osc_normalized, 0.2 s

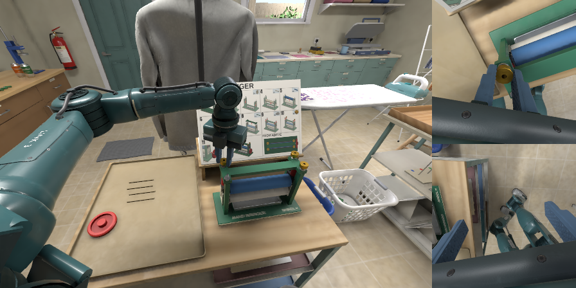R 336 -300 347, 0 0 -100, -69 -72 0, 110. L 484 152 213, 0 0 -100, -8 -100 0, 22. Base. Head 21 36. Camera 110 32 564, 75 29 -59, 36 -93 0

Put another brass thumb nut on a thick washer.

[0.000, 0.000, 0.000, 0.000, 0.000, 0.000, -1.00, 0.001, -0.003, -0.001, 0.000, 0.001, -0.667, 0.98, 0.000, 0.000, 0.000, 0.000, 0.000]
